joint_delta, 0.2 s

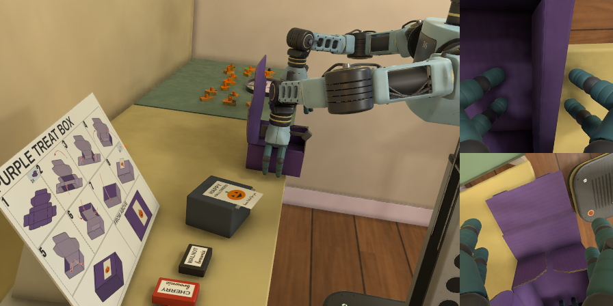R joints 61 55 -64 110 -105 97 72, 445 -227 957, 0 0 -100, -93 36 0, 112, tips 19 -66 131, 19 66 131, -19 66 131, -19 -66 131. L joints 81 29 -103 93 -101 76 156, 460 103 862, 0 6 -100, 2 100 6, 62, tips 19 40 123, 19 -39 123, -19 -39 123, -19 39 123. Torso joints 732. Base. Camera 409 1276 1406, 14 -91 -40, -98 -19 8

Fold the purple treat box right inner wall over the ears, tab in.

R475533512504516474548482t500512500i500488500m500487500r500512500 L495482490484492505507512t500500500i500488502m500493502r500500499 T499
